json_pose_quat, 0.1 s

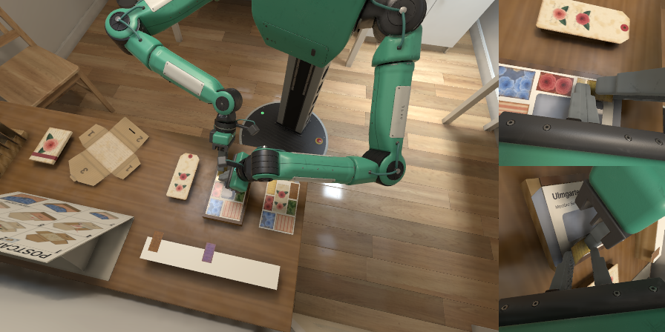R 572 -9 63, 60 22 -77, 72 26 64, 25. L 605 14 50, 21 -59 -78, -94 -34 1, 0. Base. Camera 803 240 781, -35 -22 -91, -52 85 0
{"right": {"position": [0.572, -0.009, 0.063], "rotation": [0.197, 0.539, 0.770, 0.280], "gripper": 0.025}, "left": {"position": [0.605, 0.014, 0.050], "rotation": [0.193, 0.772, -0.542, 0.270], "gripper": 0.000}, "base": [0.000, 0.000, 0.000]}

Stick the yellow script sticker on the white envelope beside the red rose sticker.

{"right": {"position": [0.570, -0.011, 0.063], "rotation": [0.196, 0.540, 0.769, 0.280]}, "left": {"position": [0.606, 0.014, 0.045], "rotation": [0.191, 0.774, -0.542, 0.266]}}
